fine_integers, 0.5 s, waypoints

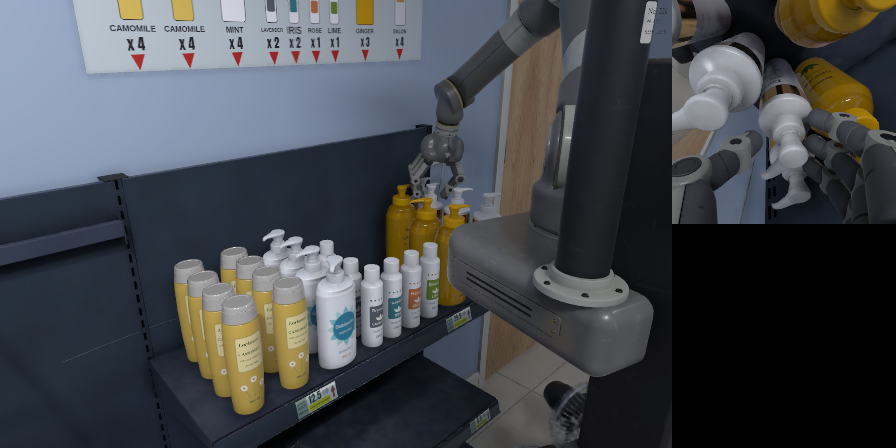R 701 -201 237, 27 0 -96, 40 91 11, 46, tips 0 -35 176, 30 33 178, 0 34 178, -30 33 178. Base. Camera -368 568 601, 86 -38 -33, -41 -91 -3
70071,-20104,23727,6115,28121,782,4560,0,-3529,17610,3034,3347,17808,0,3361,17805,-3034,3331,17805,0,0,0

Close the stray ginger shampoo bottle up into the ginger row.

69732,-18685,28982,4785,29201,430,5802,0,-4215,17608,3034,3915,17804,0,3945,17801,-3034,3966,17803,1,0,2
